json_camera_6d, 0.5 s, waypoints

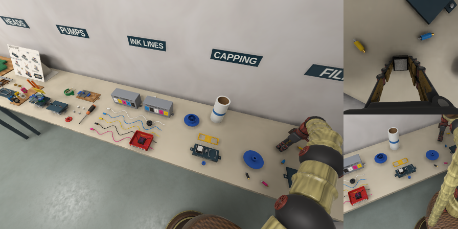R 777 222 977, 0 62 78, -92 31 -25, 47. Base. Camera 935, 0 -62 -78
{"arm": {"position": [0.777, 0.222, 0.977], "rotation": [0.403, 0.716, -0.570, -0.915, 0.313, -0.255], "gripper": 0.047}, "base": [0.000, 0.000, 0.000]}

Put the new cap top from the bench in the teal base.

{"arm": {"position": [0.764, 0.180, 0.923], "rotation": [0.436, 0.735, -0.519, -0.892, 0.428, -0.143], "gripper": 0.039}, "base": [0.000, 0.000, 0.000]}
